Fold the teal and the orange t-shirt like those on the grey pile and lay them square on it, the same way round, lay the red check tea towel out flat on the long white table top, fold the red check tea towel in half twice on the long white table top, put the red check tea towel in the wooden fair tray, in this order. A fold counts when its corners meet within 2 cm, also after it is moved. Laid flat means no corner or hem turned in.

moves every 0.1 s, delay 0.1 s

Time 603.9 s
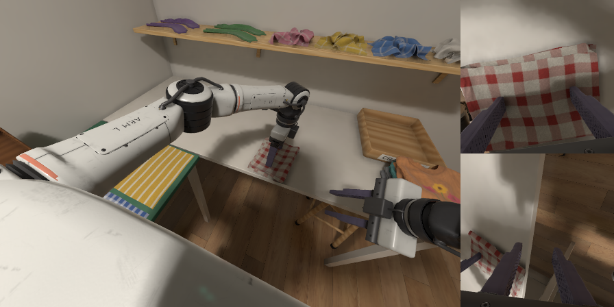C549 R569607293485585551463543417049e627530204 L543623350500600500552500585104e477543315 E524549

L501501500500487500500
L500501499500485500500
L500501499500484501500
L500501500500484501500
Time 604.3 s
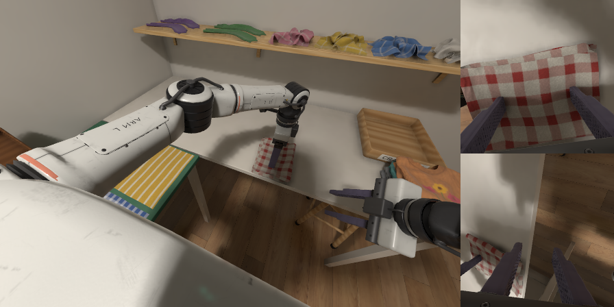C549 R569607293485585551463543417049e627530204 L543623350500600500534500594104e477543315 E524549

L500501499500483500500
L499501499500483500500
L499501499500483500500
L500501499500482500500
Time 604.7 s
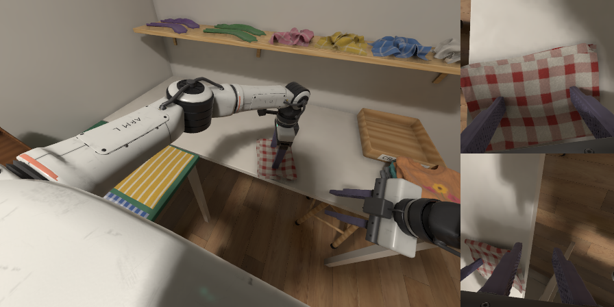C549 R569607293485585551463543417049e627530204 L543623350500600500509500600104e477543315 E524549

L500501498500482500500
L499500498499483500500
L499501498499483500500
L499501498500483500500
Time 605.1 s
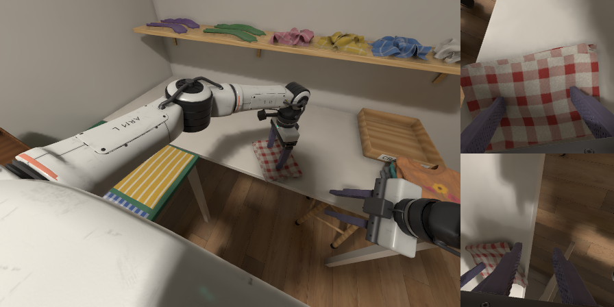C549 R569607293485585551463543417049e627530204 L542623349500600500483500599104e477542316 E524549

L499501497500483500500
L499501496500482500500
L499501494500483500500
L499501492500484500500
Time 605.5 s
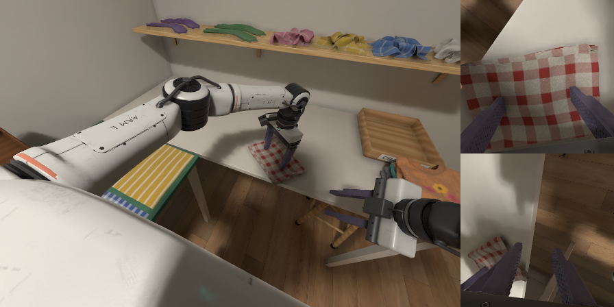C549 R569607293485585551463543417049e627530204 L542623348500600500458500591104e475542316 E524549

L499501492500484500500e497496503
L500501492499484500500e495495501
L500500491499485500500
L500501490500486500500
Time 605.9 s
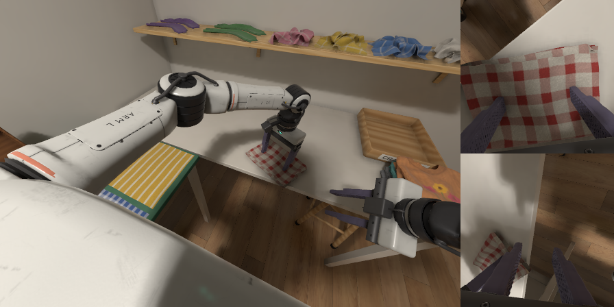C549 R569607293485585551463543417049e627531204 L542623344500600500437500578104e473541318 E524549

L499501490500486500500
L499501491500487500500
R500500500 L499501491500487500500
L499500490500488500500
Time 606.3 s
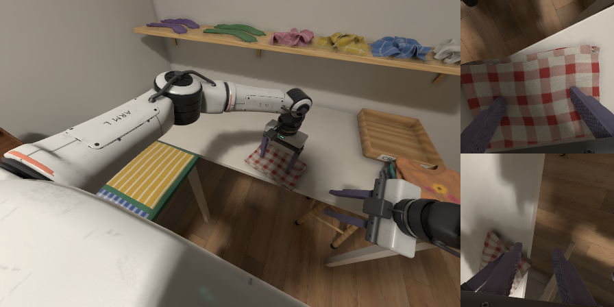C549 R569607292485585551463543417049e627530204 L542623340500600500423500563104e472540318 E524549

L499501490499489500500
L498501491499490500500
L498501491500491500500
L498501491500492500500
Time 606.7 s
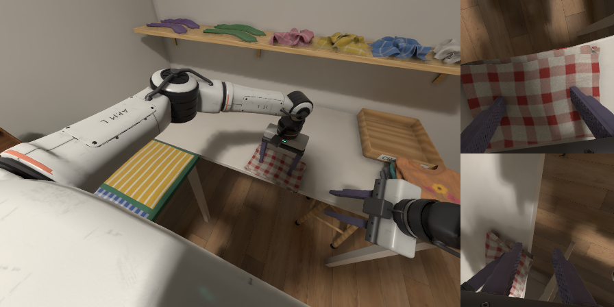C549 R569607292485585551463543417049e627530204 L541623336500600500413500549104e470539319 E524549

L499500491499493500500
L499501493499494500500
L499501495500495500500
L500500497
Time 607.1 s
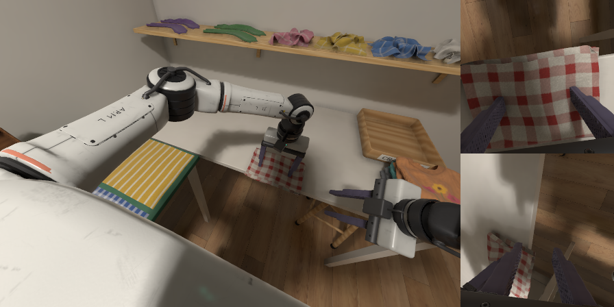C549 R569607292485585551463543417049e627530204 L540623333500600500408500540104e468539320 E524549

hold
hold
L500499500
L500498500
L500496500
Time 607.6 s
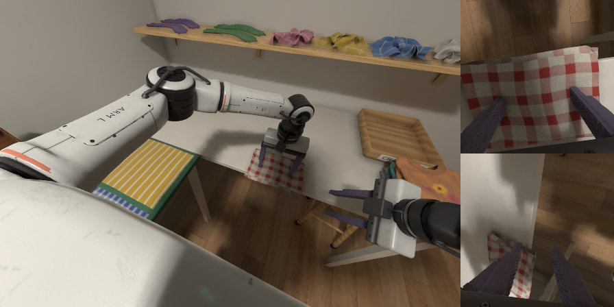C549 R569607292485585551463543417049e627530204 L540623333500600500408500539104e468539320 E524549

L500495500
L500495500
L500495500
L500494500
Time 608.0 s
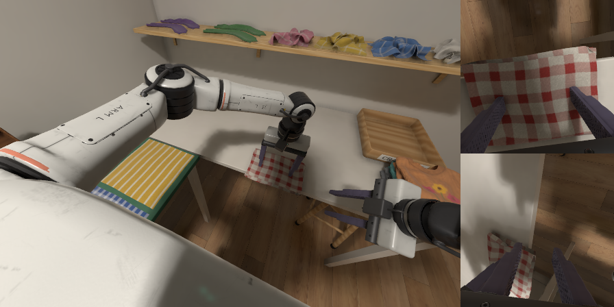C549 R569607292485585551463543417049e627530204 L540621333500600500408500539104e468538320 E524549

L500493500
L499493500500503500500
L498492501500506500500
L497490501500508500500
